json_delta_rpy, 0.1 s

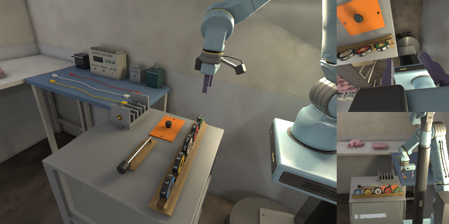R 454 164 137, 0 -1 -100, 3 -100 1, 55. Base. Camera 348 728 356, 33 -81 -49, -91 -41 8

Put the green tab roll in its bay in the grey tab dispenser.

{"arm": {"position": {"x": -0.9, "y": 15.1, "z": -9.5}, "rotation": {"roll": 0.3, "pitch": -0.1, "yaw": 0.2}}}
